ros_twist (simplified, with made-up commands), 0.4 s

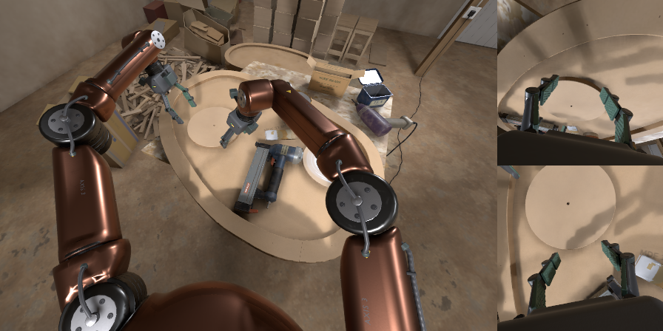R 729 287 66, 13 35 -93, 94 -34 0, 96. L 761 536 67, 3 -37 -93, 100 9 0, 97. Camera 315 30 644, 47 22 -85, 43 -90 0

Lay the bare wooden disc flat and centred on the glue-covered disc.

right_twist: {linear: {x: 0.001, y: 0.002, z: -0.023}, angular: {x: 0.00, y: 0.00, z: 0.00}}
right_gripper: {position: 0.096}
left_twist: {linear: {x: 0.000, y: -0.002, z: -0.024}, angular: {x: 0.00, y: 0.00, z: 0.00}}
left_gripper: {position: 0.097}
